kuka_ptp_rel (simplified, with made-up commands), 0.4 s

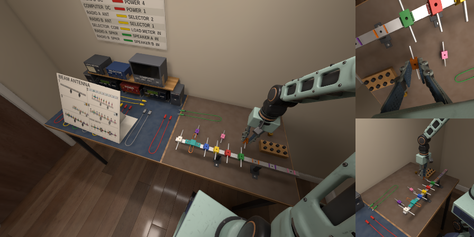R joints 8 24 20 119 -13 39 12, 444 68 106, 1 0 -100, -14 99 0, 19. Torso joints 345. Head 33 52. Camera -16 176 675, 52 34 -78, 55 -84 0

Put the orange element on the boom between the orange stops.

PTP_REL {A1 9.43, A2 -13.19, A3 2.48, A4 10.00, A5 6.84, A6 1.88, A7 -15.89}
GRIP(11.0)
